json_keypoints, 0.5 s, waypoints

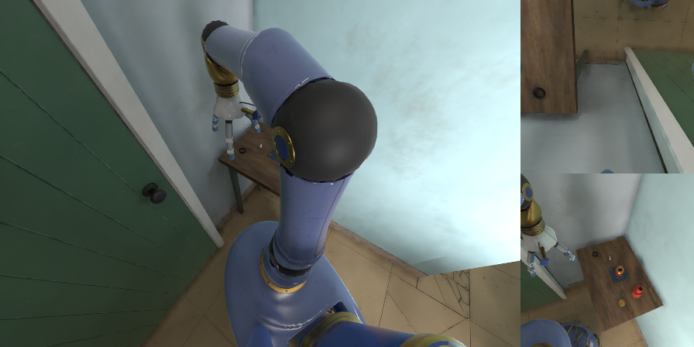R 423 -11 1161, 0 0 -100, 0 100 0, 142, tips 0 -82 147, 71 41 147, -71 41 147. Base. Camera 4 117 1545, 52 -28 -80, -47 -88 0
{"arm": {"points": [422.6, -11.1, 1280.9, 422.7, -92.2, 1160.9, 422.7, 69.9, 1161.0], "thumb": [0.0, -81.8, 146.7], "index": [70.7, 40.7, 146.7], "middle": [-70.7, 40.7, 146.7]}, "base": [0.0, 0.0, 0.000]}

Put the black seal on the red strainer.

{"arm": {"points": [423.2, -11.1, 1280.8, 423.2, -92.2, 1160.8, 423.2, 69.9, 1160.8]}, "base": [86.6, 47.1, -0.172]}
